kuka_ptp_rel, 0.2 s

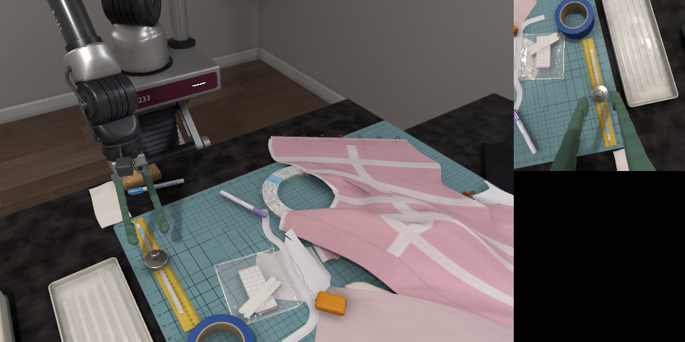R joints 43 47 27 107 -46 16 18, 583 -203 88, 30 -1 -95, -2 -100 1, 44. Torso joints 190. Camera 1145 -305 657, -66 41 -62, 53 85 0

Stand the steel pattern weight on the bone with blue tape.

PTP_REL {A1 2.90, A2 -4.05, A3 2.30, A4 3.79, A5 1.50, A6 0.67, A7 -1.35}
